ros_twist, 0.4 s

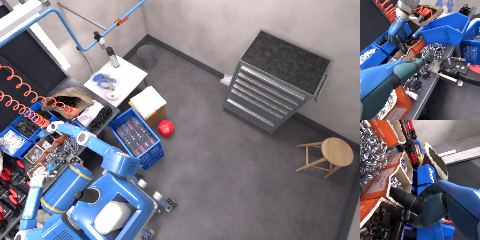R 844 -22 116, 58 5 -81, 29 92 26, 48, tips 15 15 125, 21 78 125, 5 78 125. L 555 114 72, -9 -12 -99, -91 42 4, 35, tips 69 -87 87, 32 -133 107, 6 -143 113. Base. Camera -360 -236 1559, 25 -33 -91, -81 -59 -1

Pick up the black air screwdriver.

right_twist: {linear: {x: 0.000, y: 0.000, z: 0.000}, angular: {x: 0.00, y: 0.00, z: 0.00}}
right_gripper: {position: 0.040}
right_thumb: {thumb_x: 0.000, thumb_y: -0.006, thumb_z: 0.000}
right_index: {index_x: 0.000, index_y: -0.016, index_z: 0.000}
right_middle: {middle_x: 0.000, middle_y: -0.016, middle_z: 0.000}
left_twist: {linear: {x: 0.000, y: 0.000, z: 0.000}, angular: {x: 0.00, y: 0.00, z: 0.00}}
left_gripper: {position: 0.035}
left_thumb: {thumb_x: 0.000, thumb_y: 0.000, thumb_z: 0.000}
left_index: {index_x: 0.000, index_y: 0.000, index_z: 0.000}
left_middle: {middle_x: 0.000, middle_y: 0.000, middle_z: 0.000}
cmd_vel: {linear: {x: 0.000, y: 0.000}, angular: {z: 0.000}}
